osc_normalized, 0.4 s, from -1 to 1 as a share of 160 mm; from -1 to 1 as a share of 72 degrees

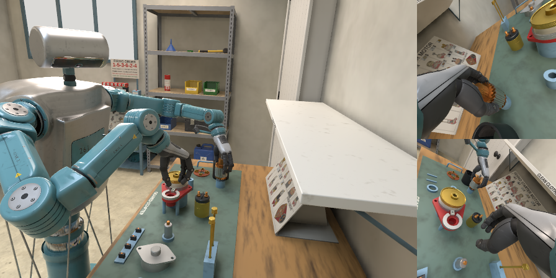R 500 -128 972, 0 1 -100, 71 70 0, 27, tips 15 26 124, 23 68 126, 7 68 125. L 610 193 888, 0 0 -100, -64 77 0, 43, tips 16 -18 124, 24 -76 125, 5 -74 125. Base. Camera 689 -817 1327, -13 95 -30, 99 15 4

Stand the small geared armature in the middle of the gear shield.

[-0.003, 0.003, -0.002, 0.000, 0.000, 0.000, 0.42, 0.000, 0.000, 0.000, 0.000, 0.000, 0.000, 0.000, 0.000, 0.000, -0.083, -0.097, 0.261, 0.000, 0.000, 0.000, 0.42, 0.000, 0.000, 0.000, 0.000, 0.000, 0.000, 0.000, 0.000, 0.000, 0.000, 0.000, 0.000]
